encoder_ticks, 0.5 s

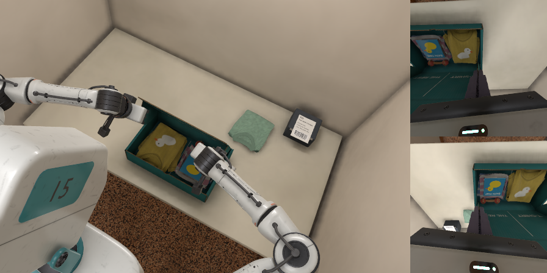R joints 114 36 -117 111 78 -65 85, 534 -152 211, 44 0 -90, 12 99 6, 3. L joints 92 40 -88 108 68 -83 77, 543 157 217, 44 0 -90, -12 99 -6, 3. Torso joints 403. Base. Camera 93 -230 1179, 46 14 -88, 48 -87 11
3349,2462,719,3306,2934,1314,3016,3,3091,2508,1045,3282,2820,1106,2921,3,403,0,0,2048

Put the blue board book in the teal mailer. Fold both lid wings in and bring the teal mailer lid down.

3326,2485,677,3438,2720,1311,3182,5,3054,2557,1002,3414,2660,1137,3014,5,404,0,0,2048
